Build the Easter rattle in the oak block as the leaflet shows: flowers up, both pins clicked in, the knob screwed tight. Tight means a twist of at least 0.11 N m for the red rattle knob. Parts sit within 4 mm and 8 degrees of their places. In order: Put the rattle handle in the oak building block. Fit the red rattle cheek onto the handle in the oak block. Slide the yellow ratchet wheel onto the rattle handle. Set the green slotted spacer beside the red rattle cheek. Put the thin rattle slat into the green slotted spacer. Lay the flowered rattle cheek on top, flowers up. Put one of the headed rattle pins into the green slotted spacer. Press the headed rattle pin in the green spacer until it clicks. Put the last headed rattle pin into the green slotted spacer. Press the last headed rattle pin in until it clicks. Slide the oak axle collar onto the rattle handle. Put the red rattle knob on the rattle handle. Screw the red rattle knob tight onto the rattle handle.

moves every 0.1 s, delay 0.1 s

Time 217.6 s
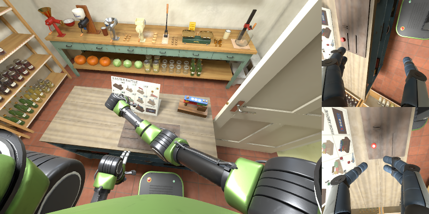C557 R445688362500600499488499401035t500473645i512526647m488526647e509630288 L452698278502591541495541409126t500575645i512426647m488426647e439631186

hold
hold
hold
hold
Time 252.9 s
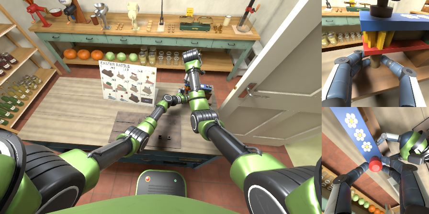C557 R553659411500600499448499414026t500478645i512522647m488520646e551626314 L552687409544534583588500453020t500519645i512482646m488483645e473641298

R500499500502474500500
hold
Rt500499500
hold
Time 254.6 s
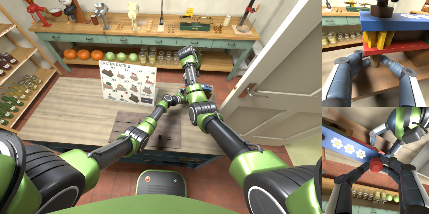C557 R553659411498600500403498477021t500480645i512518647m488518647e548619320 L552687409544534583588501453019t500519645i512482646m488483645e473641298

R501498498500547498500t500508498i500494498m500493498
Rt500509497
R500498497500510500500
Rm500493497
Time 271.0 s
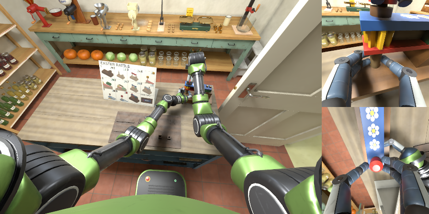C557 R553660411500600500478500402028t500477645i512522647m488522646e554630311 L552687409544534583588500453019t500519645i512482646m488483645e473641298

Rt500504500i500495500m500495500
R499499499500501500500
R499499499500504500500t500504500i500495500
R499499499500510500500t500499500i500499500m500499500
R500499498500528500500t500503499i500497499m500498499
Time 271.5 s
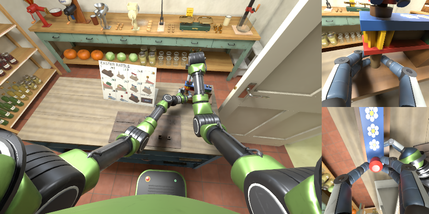C557 R553660411500600500477500403023t500479645i512519647m488519647e554630311 L552687409544534583588501453019t500519645i512482646m488483645e473641298

R500500498499547500500t500507498i500494498m500495498
R500499498500561500500t500510497i500493498m500493498
R500499499500567499500i500493498
R500499499500568499500t500509497i500492497m500493498
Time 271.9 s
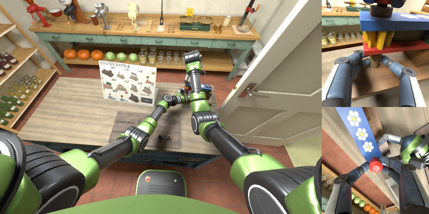C557 R553660411499600499439499421021t500480645i512519647m488518646e551627314 L552687409544534583588501453019t500519645i512482646m488483645e473641298

R500499498500569499500
R500499498500569499500
R500498497500566499500
R501498497499548498500
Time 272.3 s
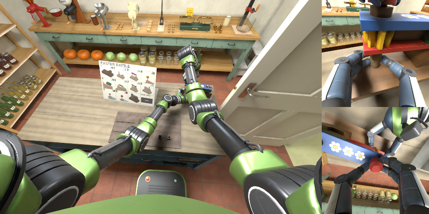C557 R553660411498600500401498486020t500481645i512518646m488518646e548615323 L552687409544534583588500453019t500519645i512482646m488483645e473641298

R501498497499527499500
Rt500507498i500494498m500495498
Rt500506499i500495499m500496499
hold
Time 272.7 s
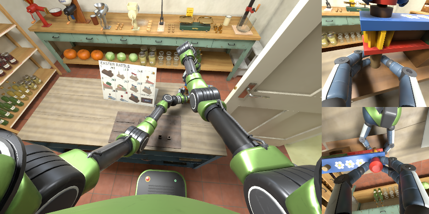C557 R553660410500600500404500527020t500480645i512518646m488518646e547605328 L552687409544534583588500453019t500519645i512482646m488483645e473641298

Rt500506498
R500498498500499500500t500503499i500497499m500498499
R500498498500496500500t500500499i500499500m500499500
R500499498500483500500t500498500i500501500m500501500
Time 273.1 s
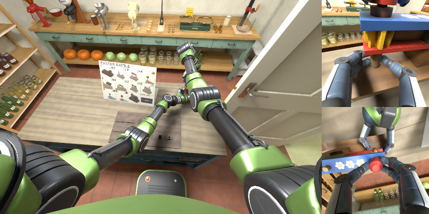C557 R553660410499600500404499527021t500480645i512519647m488518646e548604329 L552687409544534583588500453019t500519645i512482646m488483645e473641298

R499499499500463500500t500497500i500503500m500503500
R499499499500445500500
R499499499501435499500
R500499499501432499500
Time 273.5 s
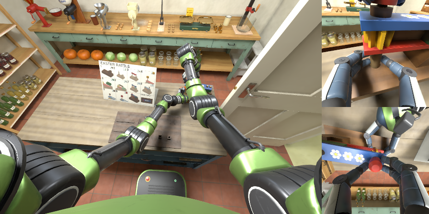C557 R553660411499600499401499485027t500477645i512521647m488521647e548613324 L552687409544534583588501453019t500519645i512482646m488483645e473641298

R500499499501431499500
R500499499501431499500
R500499499501430500500m500501500
R500499499502442500500
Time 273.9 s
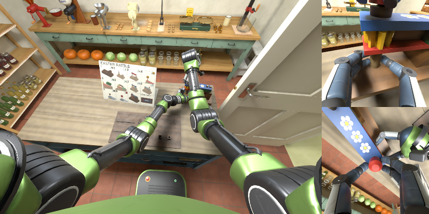C557 R553660411500600499440499420028t500477645i512522647m488521647e550626315 L552687409544534583588501453019t500519645i512482646m488483645e473641298

R500498500502463500500
hold
hold
hold
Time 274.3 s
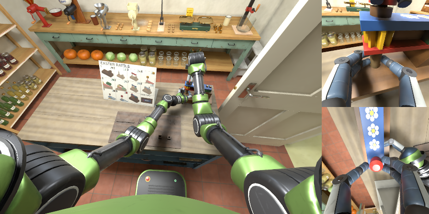C557 R553660411500600500478500402028t500477645i512522647m488522647e554630311 L552687409544534583588501453019t500519645i512482646m488483645e473641298

hold
Rt500504500i500495500m500496500
R499500498500502500500i500494500m500495500
R499499498500504500500t500505500m500495500
R499499498500510500500t500499500i500500499m500495500
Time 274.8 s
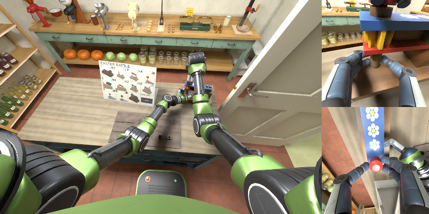C557 R553660411500600500478500402024t500479645i512520647m488520647e554630311 L552687409544534583588501453020t500519645i512482646m488483645e473641298

R500499499499528500500t500499500m500498500
R500500499499546500500t500504499i500495498m500498499
R500499498500560500500t500509497i500492498m500496498
R501499498500566499500t500507498i500494499m500498499
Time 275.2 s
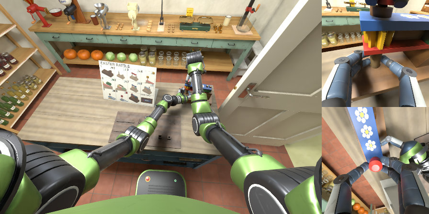C557 R553660411499600499454499411023t500478646i512519646m488517647e552628313 L552687409544534583588501453019t500519645i512482646m488483645e473641298

R500499498500569499500m500497499
R500499499500569499500t500507498i500494499m500496499
R500499499500569499500t500508498i500492498m500495498
R500498498500566498500t500509497m500494498
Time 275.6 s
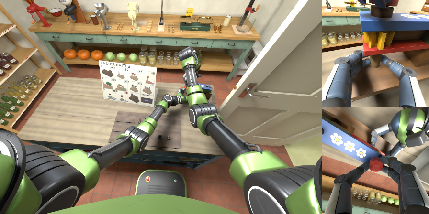C557 R553660411498600500406498467021t500480645i512519647m488518646e548619320 L552687409544534583588501453019t500519645i512483645m488483645e473641298

R501498497500548498500t500510497i500491497m500494498
hold
Rt500507498i500493498m500496499
hold
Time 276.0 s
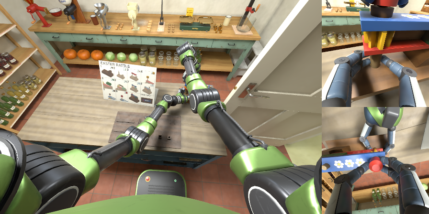C557 R553660410500600500403500526020t500480645i512518647m488517646e547605328 L552687409544534583588500453019t500519645i512483645m488483645e473641298

hold
hold
R500498499500497500500t500504499i500496499m500498499
R499498499500491500500t500501500i500499500m500499500
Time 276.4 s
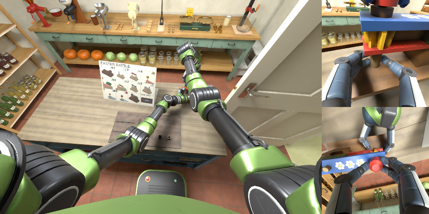C557 R553660410500600500404500527021t500480645i512519647m488517646e547604329 L552687409544534583588501453019t500519645i512483645m488483645e473641298

R499499499500473500500t500498500i500501500m500502500
R499499499500454500500t500497500i500503500m500503500
R499500498500439500500t500496500i500504500m500504500
R500499499501433500500
